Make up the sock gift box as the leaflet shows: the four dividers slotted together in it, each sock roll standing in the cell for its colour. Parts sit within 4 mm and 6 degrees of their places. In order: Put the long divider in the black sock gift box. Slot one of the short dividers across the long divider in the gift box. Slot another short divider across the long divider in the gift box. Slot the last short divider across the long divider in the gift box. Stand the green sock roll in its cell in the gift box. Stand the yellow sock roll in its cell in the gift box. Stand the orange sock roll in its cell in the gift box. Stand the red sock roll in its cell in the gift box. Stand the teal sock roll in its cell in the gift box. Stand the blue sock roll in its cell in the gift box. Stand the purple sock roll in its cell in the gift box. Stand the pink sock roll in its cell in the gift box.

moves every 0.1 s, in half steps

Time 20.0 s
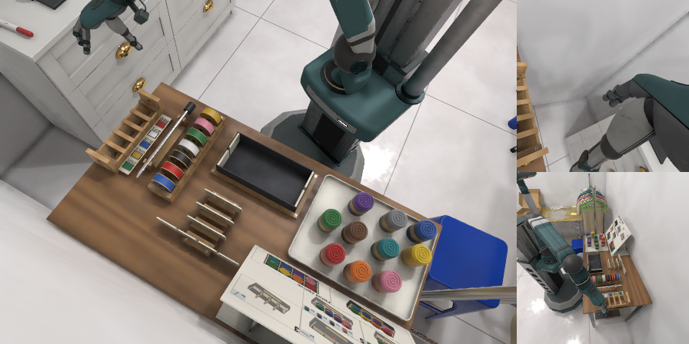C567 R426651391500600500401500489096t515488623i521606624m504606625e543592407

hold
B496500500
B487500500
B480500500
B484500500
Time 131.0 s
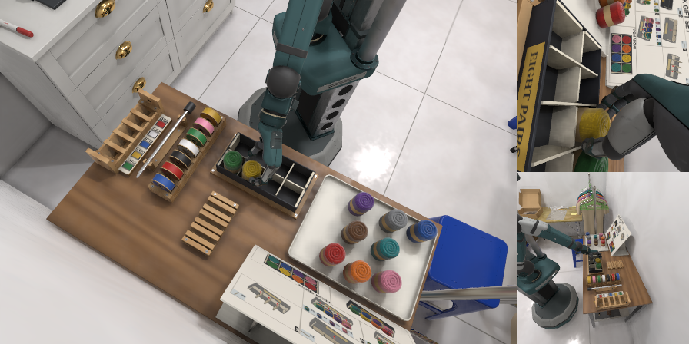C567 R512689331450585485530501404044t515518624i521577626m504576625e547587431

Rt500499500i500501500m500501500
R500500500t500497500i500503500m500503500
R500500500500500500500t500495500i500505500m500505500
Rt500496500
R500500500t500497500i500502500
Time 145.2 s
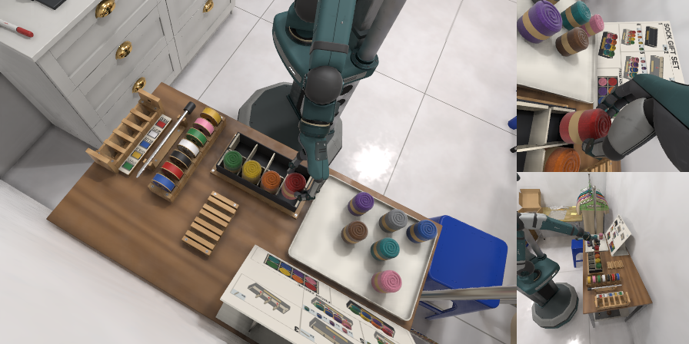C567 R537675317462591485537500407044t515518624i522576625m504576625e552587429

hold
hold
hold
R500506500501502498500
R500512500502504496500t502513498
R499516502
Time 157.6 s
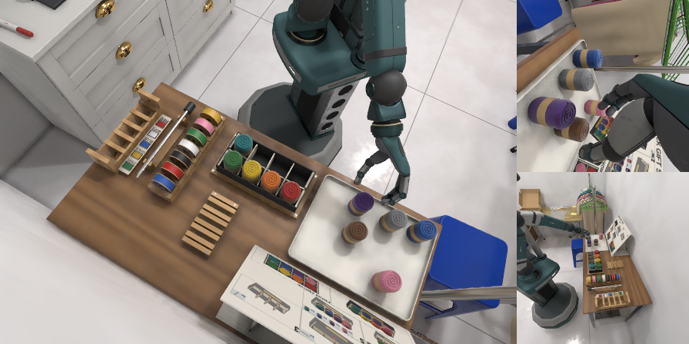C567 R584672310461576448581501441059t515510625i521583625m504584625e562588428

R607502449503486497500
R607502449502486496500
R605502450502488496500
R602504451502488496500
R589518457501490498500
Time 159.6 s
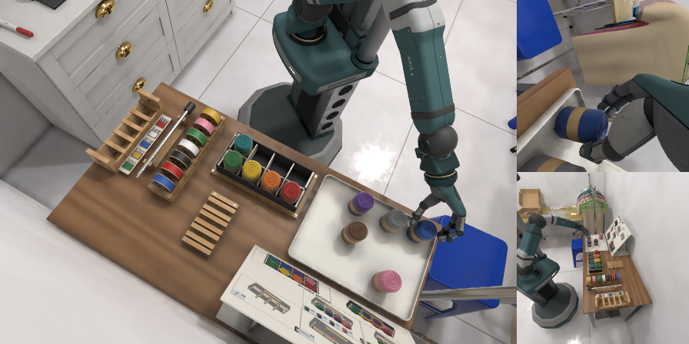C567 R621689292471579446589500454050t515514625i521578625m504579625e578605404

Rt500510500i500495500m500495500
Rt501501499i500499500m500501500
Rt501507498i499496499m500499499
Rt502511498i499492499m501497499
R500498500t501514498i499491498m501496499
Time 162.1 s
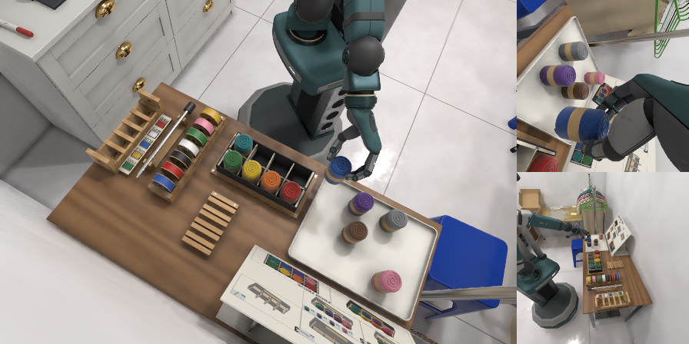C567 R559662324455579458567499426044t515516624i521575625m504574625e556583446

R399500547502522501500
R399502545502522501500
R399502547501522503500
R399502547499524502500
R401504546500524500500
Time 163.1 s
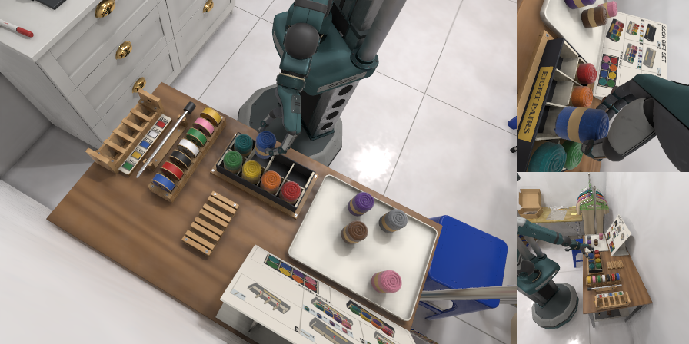C567 R519673343444579475540500408044t515516624i521575625m504574625e555582453

R497516501
R498506499
hold
hold
R500508500
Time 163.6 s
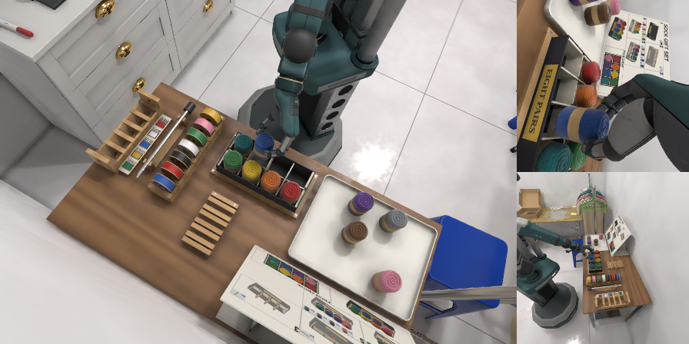C567 R519675343444579475540500408044t515516624i521575625m504574625e554583452

R500518500
R500524500
R500528500
R500538500
R500544500
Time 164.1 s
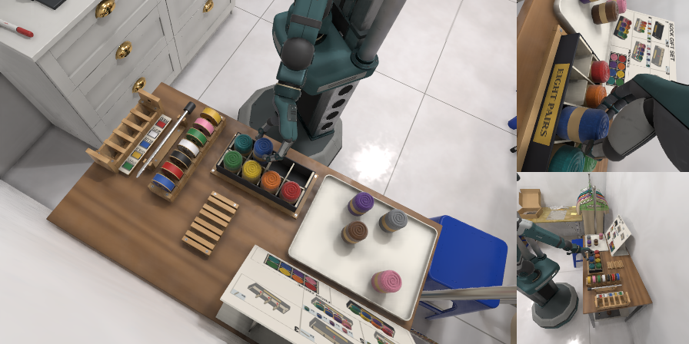C567 R519682343444579475540500408044t515516624i521575625m504574625e553583447

R500538500
R500528500t501510499i500493499m500497499
R502516501t500504500i500498500m500499500
R502508501t500499500i500501500m500501500
Rt500497500i500503500m500503500
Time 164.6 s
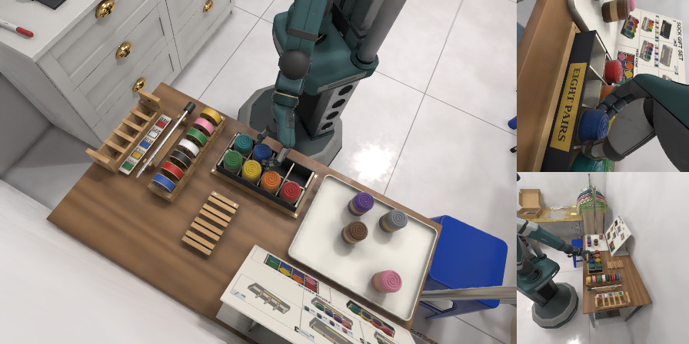C567 R519689343444579475540500408046t515515624i521576625m504575625e551584442

Rt500495500i500505500m500505500
Rt500496500
Rt500498500i500503500m500504500
R500498500t501500500i500502500
R500488500m500502500
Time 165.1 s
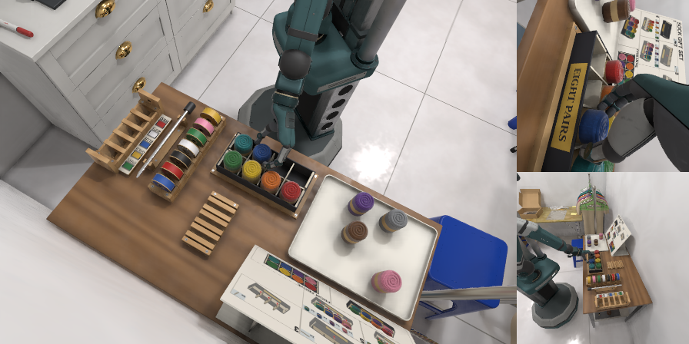C567 R519689343444579475540500408055t514511624i522581625m504580625e551584442

R500474500
R500452500t500501500
R506434496500498500500t500499500i500502500m500502500
R532434485501494498500
R560446470503488497500m500502500
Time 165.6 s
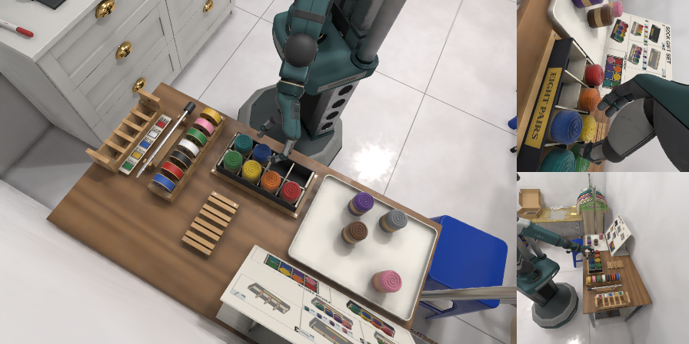C567 R520678342444579474541500409056t515511624i522582625m504582625e554583450

R578468458504484495500t500499500
R588490454502482494500
R595500453502482494500
R598502451502482494500
R600502450502482494500
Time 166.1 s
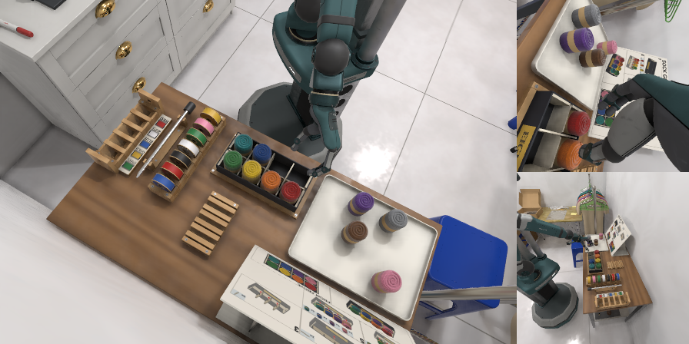C567 R544672329452582468556500417059t515510624i522583625m504584625e555583445

R600502450502482494500
R600502450502484494500
R600502452502486494500
R600502452504486495500
R597504453504486495500
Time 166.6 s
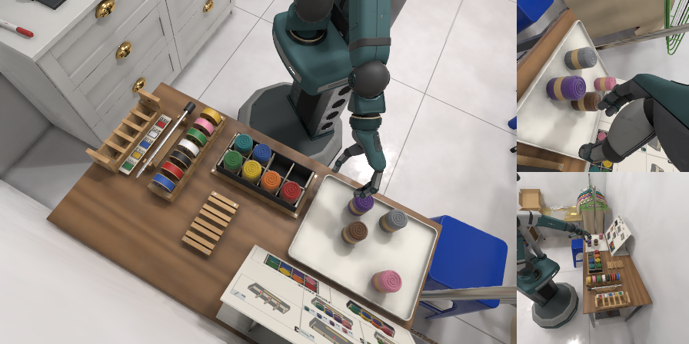C567 R570672316461585465567501426059t515510624i522583625m504584625e559586432

R582518462502490494500
R561530473502494496500
R534532486501496498500
R515528495
R506516500
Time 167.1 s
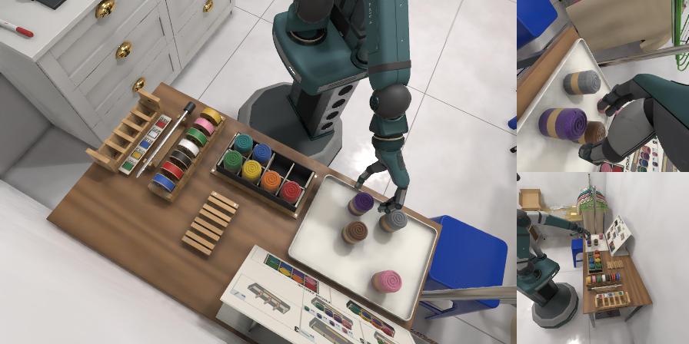C567 R583679310465587465571501430059t515510624i522583625m504584625e563590423

R504506502498500499500
hold
hold
R500508500
R500518500
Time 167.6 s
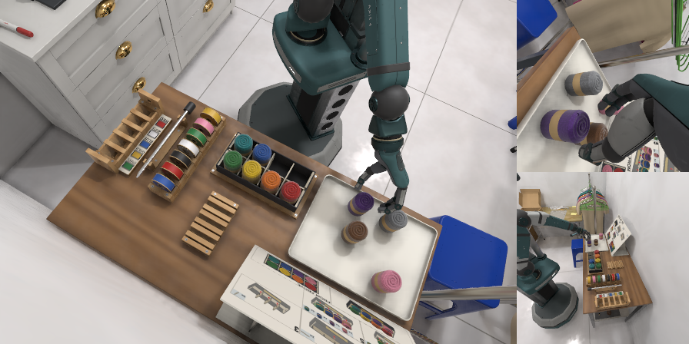C567 R584680310465587464571500430059t515510624i522583625m504584625e563590422

R498532499
R498538499
R500532500
R499522502t500506500i500494500m500494500
R499512502t500512500i500488500m500488500
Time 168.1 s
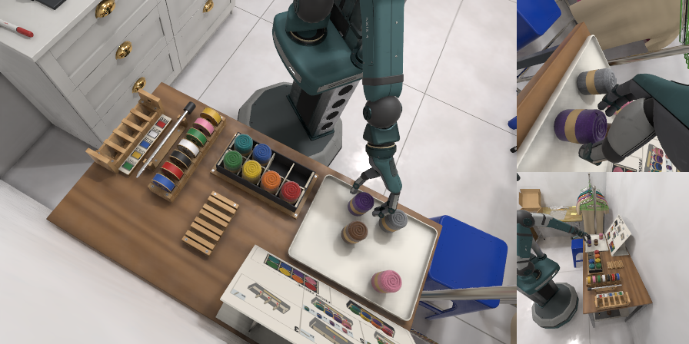C567 R583688310465587464571500430057t515511624i522582625m504583625e564592419

R500506500t500512500i500488500m500488500
Rt500502500i499499500m501500500
Rt501507499i499498499m500502499
Rt501512498i499495499m500500499
Rt501513498i500493499m500497499
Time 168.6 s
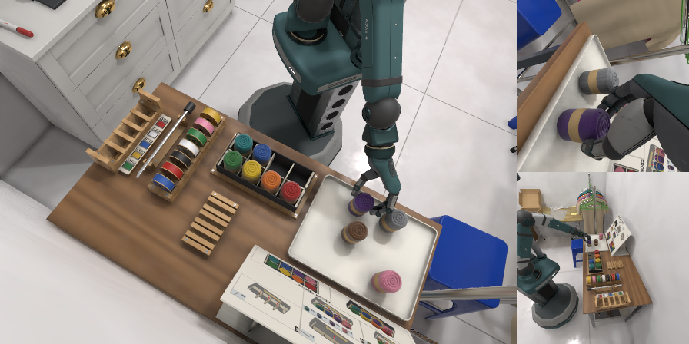C567 R583689310465587464571500430045t515518624i521577625m504577625e564592418

R500498500t501513498i500490499m500495500
R500488500
R500474500m500495499
R500450500
R499428502
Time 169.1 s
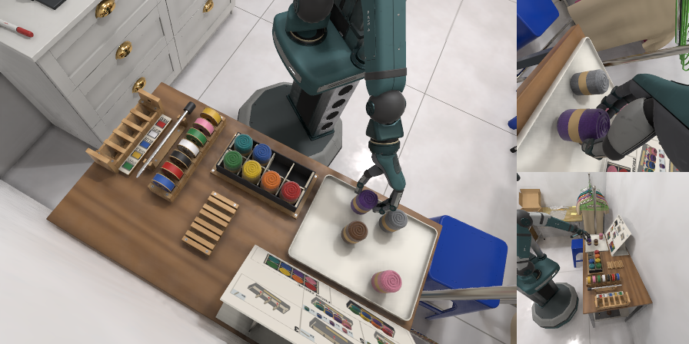C567 R583681310465587464571500430044t515517624i521576625m504576625e563591421

R499408502
R491402505500502500500
R463424517500506500500
R432454533500512500500
R413478542500516500500
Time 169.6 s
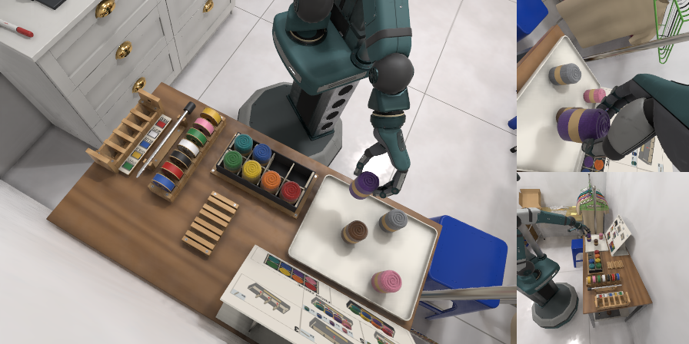C567 R574662315463586466567499426044t515517624i521576625m504576625e560586433

R405494547502518501500
R403500547502520501500
R401500546500520500500
R399500547500522500500
R398502549502522501500
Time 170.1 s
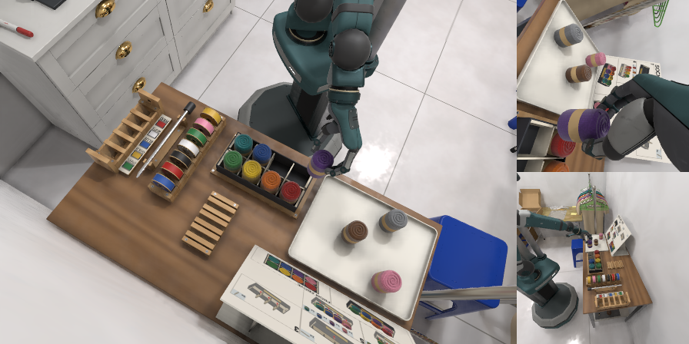C567 R548662328458587474552499414044t515517624i521576625m504576625e556583446

R399508547502522501500
R405516543501522503500
R433540531499514502500
R463560515499508502500
R482556506
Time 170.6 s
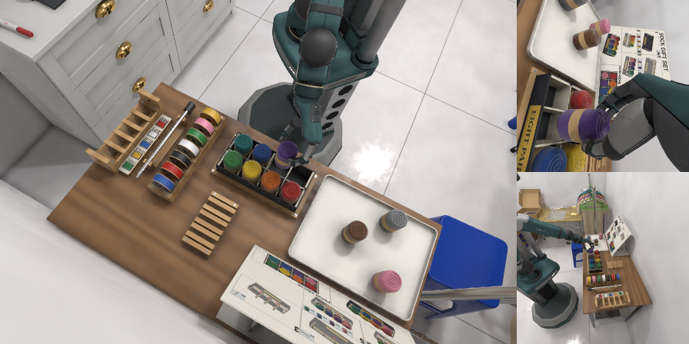C567 R532672336454587480540500408044t515517624i521576625m504576625e554583449

R493536501
R497516503
hold
hold
hold
R500506500503502499500
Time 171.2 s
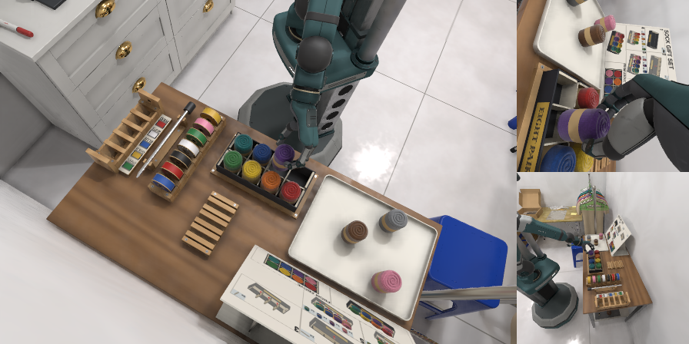C567 R531675336454586480540500408044t515517624i521576625m504576625e554583447

R498512499503502497500
R498516499
R500520500
R500526500
R500532500
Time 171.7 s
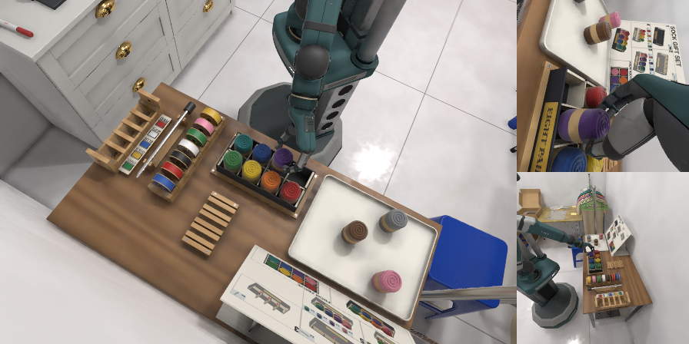C567 R531681336455587481539501408044t515517624i521576625m504576625e553584443

R499536502
R499536502
R500528500
R500520500t501510499i500493499m500497500
R502512501t500503500i500498500m500499500
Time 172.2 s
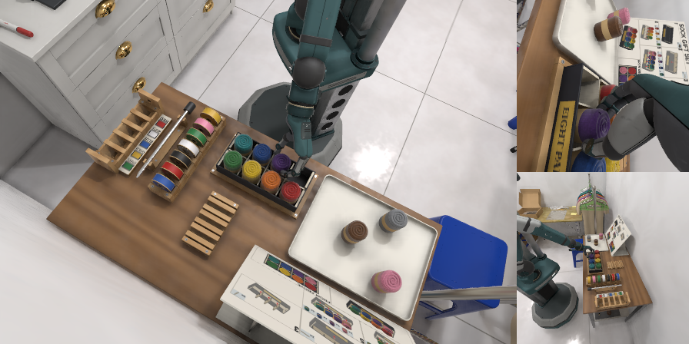C567 R531689336455587481539501408045t515517624i521576626m504576625e552585438

Rt500499500i500501500m500501500
R500500500t500497500i500503500m500503500
Rt500496500i500505500m500505500
hold
hold
R500488500
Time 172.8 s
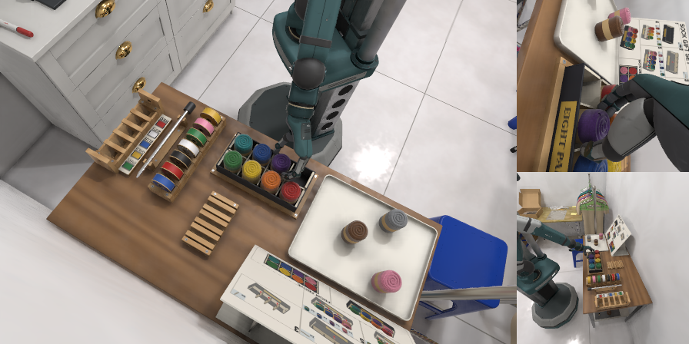C567 R531689336455587481539501408054t515513625i521581626m504581625e552585438

R500474500
R502450501
R505434493t501497500i500502500m500502500
R523434470501496498500
R544448447501490498500
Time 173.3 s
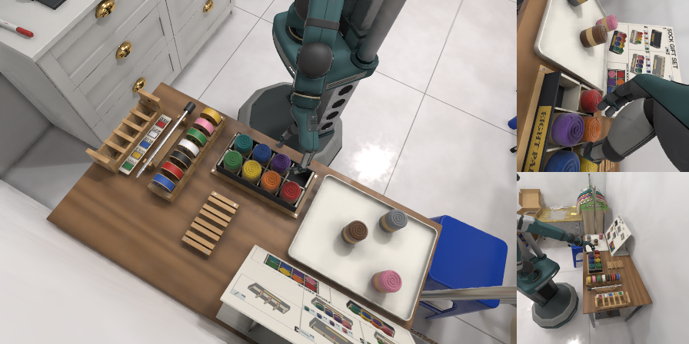C567 R533676333456588481540500409058t515511625i521583626m504583625e554583444

R557472428501488498500t500499500
R565490421501486498500
R568500418501488498500
R571502417499488497500
R571502417499490497500
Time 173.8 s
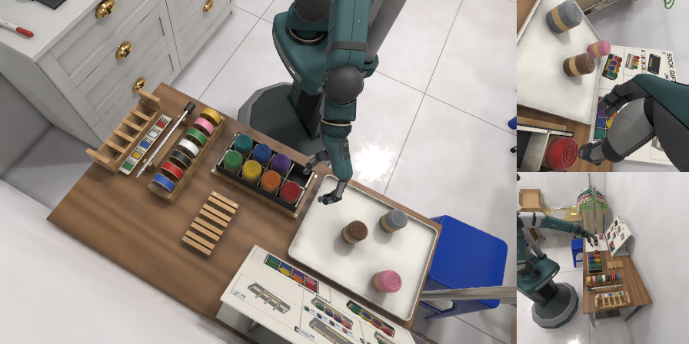C567 R550672312460589477551501414059t515510625i521583626m504583625e555587428

R571500417499490497500
R571502417499490497500
R573502417499490497500
R571500417499492497500
R571500417500492496500
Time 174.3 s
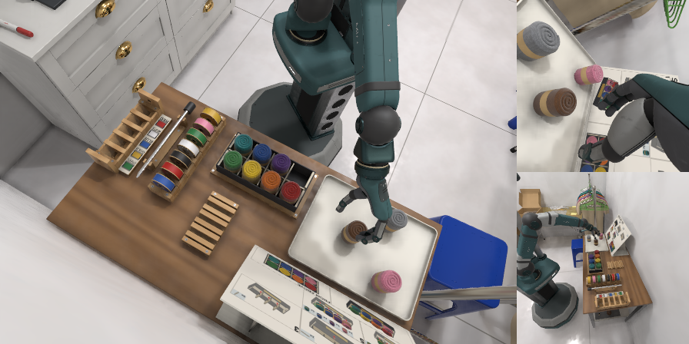C567 R568672290464590475558500419059t515510625i521583626m504583625e560597409

R570502419499494497500
R570502419499494497500
R571500417499494497500
R566504417499494497500
R556518432499496497500
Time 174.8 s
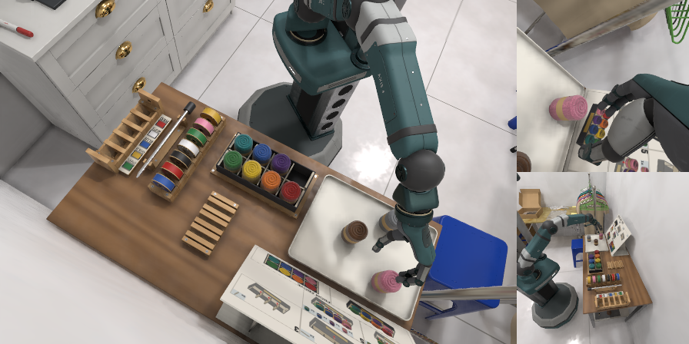C567 R587672268468591474563500422059t515510625i521583626m504583625e568618389

R542530450501498498500
R524532473
R508528490
R500514500
hold
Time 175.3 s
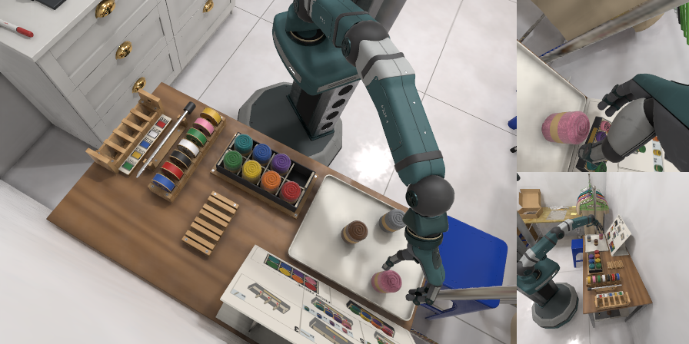C567 R593679261469591474564500423059t515510625i521583626m504583625e571631382

R500500500500500500500
hold
hold
R500510500
R500520500
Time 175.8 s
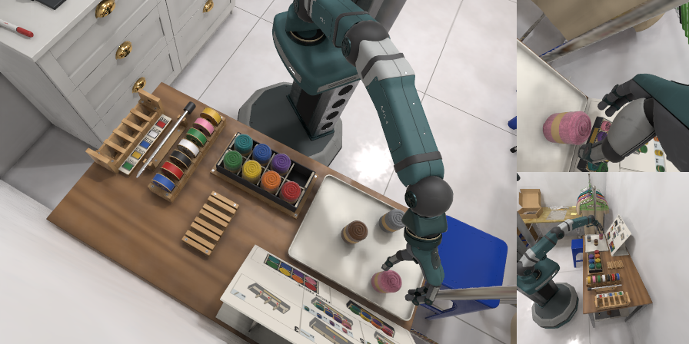C567 R593681261469591474564500423059t515510625i521583626m504583625e571631382

R499532502
R499538502
R500532500
R500522500t500506500i500494500m500494500
R499512502t500512500i500488500m500488500
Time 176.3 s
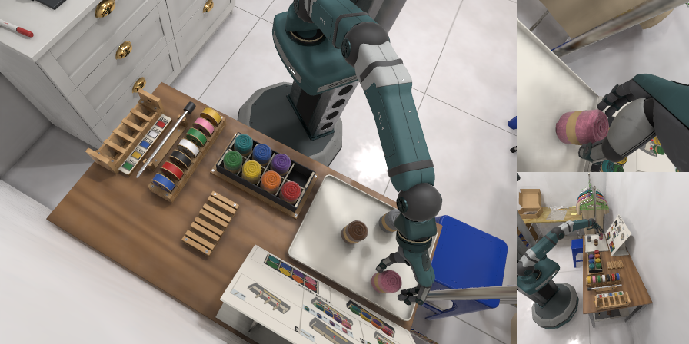C567 R593689261469591474564500423054t515512625i521581626m504581625e571632382

R499504502m500488500
R500500500t500509500i500494500m500495500
Rt500502499i499498499m500500499
Rt500508499i499495499m500499499
Rt501513498i499491498m500497499
R500498500t501514498
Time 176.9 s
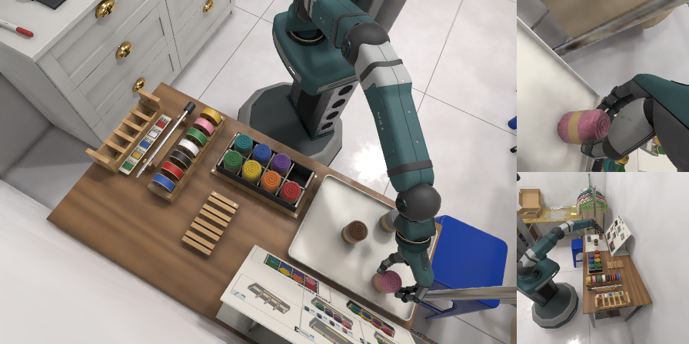C567 R593689261469591474564500423045t515516625i521576626m504575625e571632382

R500488500t501514498i500490498m501495499
R500474500
R499448502496500500500
R499426502494500500500
R498406504494500500500
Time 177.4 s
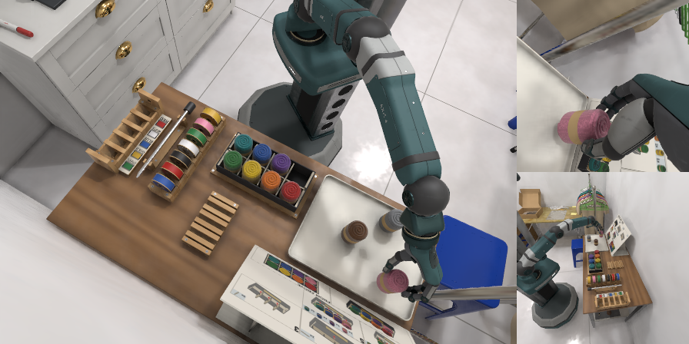C567 R593681261469591472564498423044t515516625i522575625m504575625e570628383

R494402510494500500500
R474422537496504498500
R453454567498506499500
R442480584502506501500
R438494587504508502500
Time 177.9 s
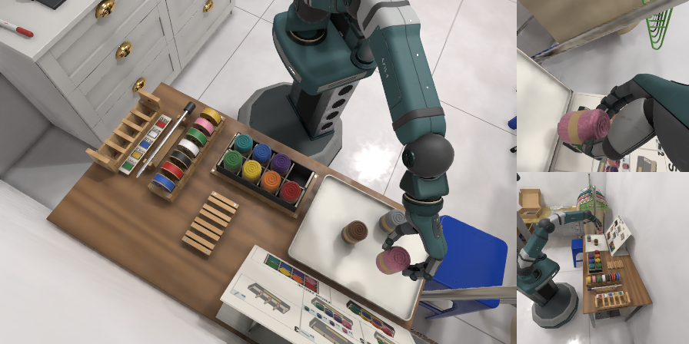C567 R584662273469590470561495421044t515516625i522575625m504574625e566608397

R436500586504508500500
R436500588504508500500
R436500588504510500500
R436500588504510500500
R434500587504510500500
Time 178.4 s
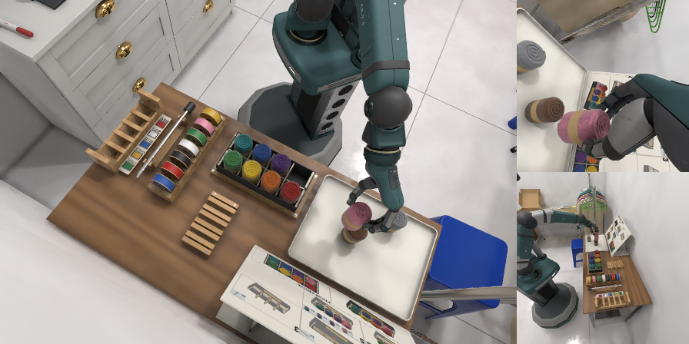C567 R569662295467591474555496417044t515516625i522575625m504574625e559592418

R434500587504510502500t502514498
R434500587504512500500
R433500585504514500500
R433504585504514500500
R437514580504514500500
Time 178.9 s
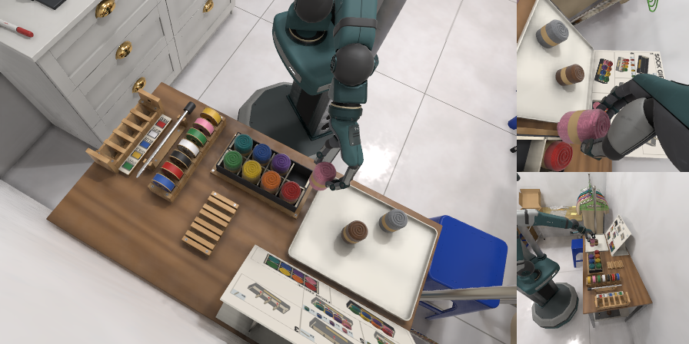C567 R550663321464591480545498411044t516516625i522575625m504574625e555584439

R456538555504510502500
R473560528504504502500
R488556508
R495536502
R497516501
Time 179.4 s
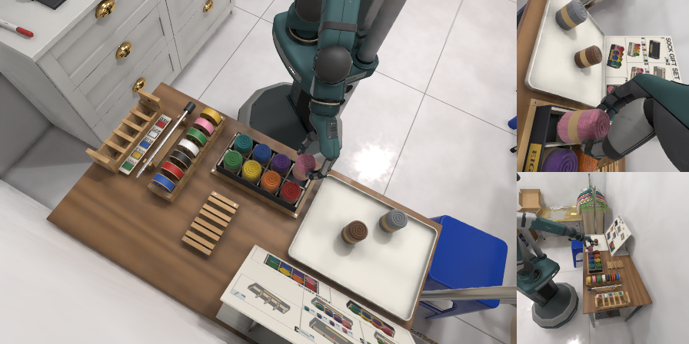C567 R544674329463591483541500409044t516516625i522575625m504574625e554584441

hold
hold
hold
R498508499
R498518499
R498526499
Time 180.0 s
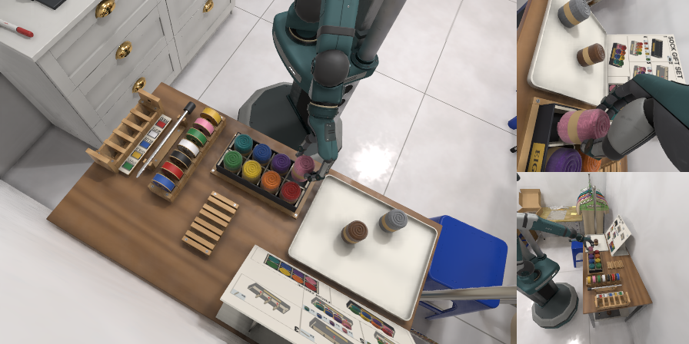C567 R543677329462591484541500409044t516516625i522575625m504574625e554584439

R500530500
R500536500
R500542500500500500500
R500540500
R500530500t501511498i499493499m500497499
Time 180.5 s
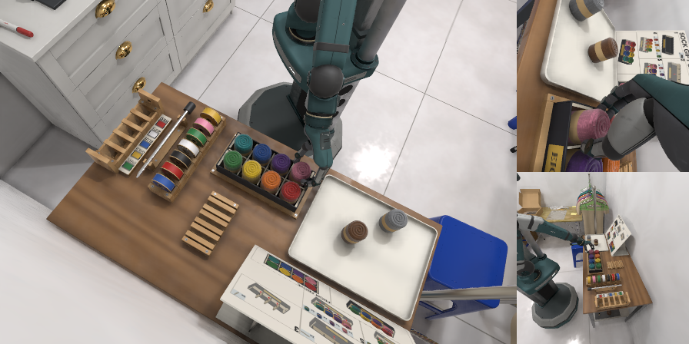C567 R543687329462591484541501409044t516516625i522575625m504574625e554586434

R502516501t500504500i500498500m500499500
R500506500t500499500i500501500m500501500
Rt500497500i500503500m500503500
Rt500495500i500505500m500505500
Rt500495500i500506500m500507500
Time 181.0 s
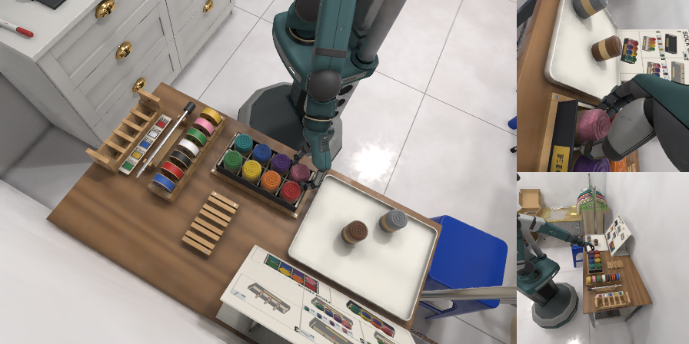C567 R543689328462591484541500409050t516513625i522578625m504577625e554586432

Rt500498500i500504500m500505500
R500498500
R499488502
R501474503
R502452501
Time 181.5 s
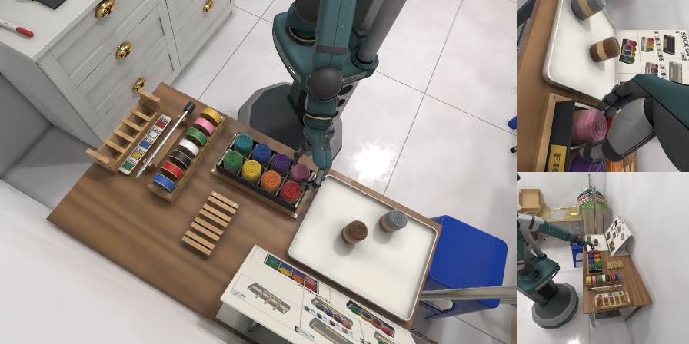C567 R543686329462591484541500409056t516511625i522582625m504582625e554586434

R504432500
R518416503500496500500
R538412507500492500500
R560422512500486500500
R575436511500482500500
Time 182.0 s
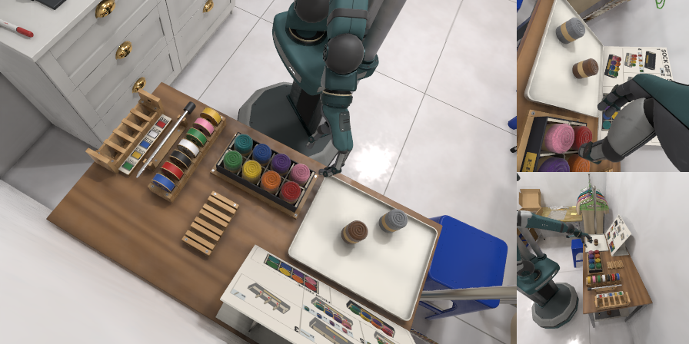C567 R551666330463591481546500411056t516511625i522582625m504582625e555583446

R577448512502482501500
R569458511503484499500
R551472508501490498500
R533482505498494499500
R518492503500496500500
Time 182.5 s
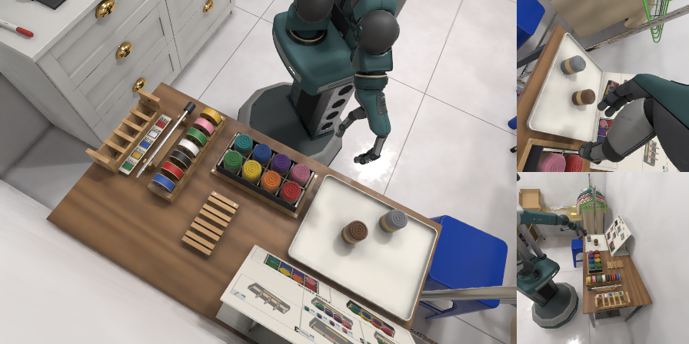C567 R566656332466591477556500417056t516511625i522582625m504582625e556583451

hold
hold
hold
hold
hold
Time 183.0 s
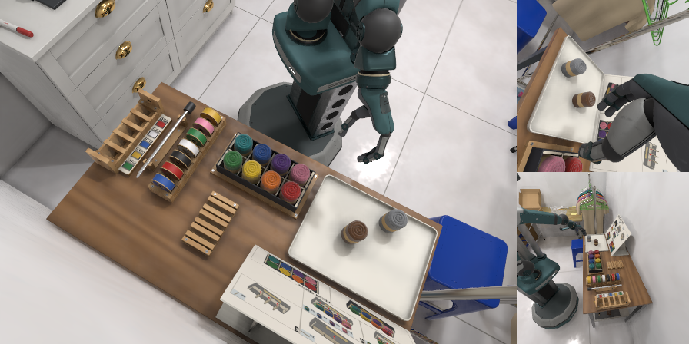C567 R567655333466591477557501418056t516511625i522582625m504582625e556583451

hold
hold
hold
hold
hold
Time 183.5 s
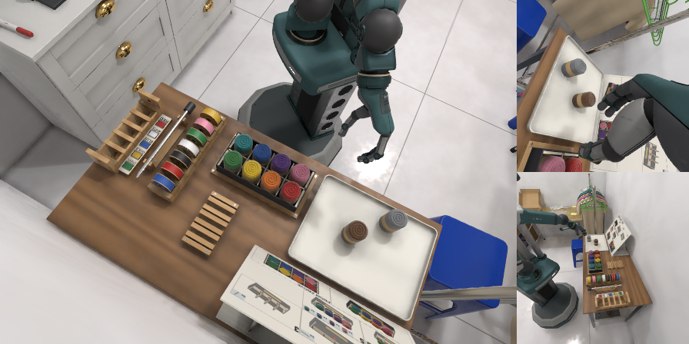C567 R567655333466591477557501418056t516511625i522582625m504582625e556583451

done
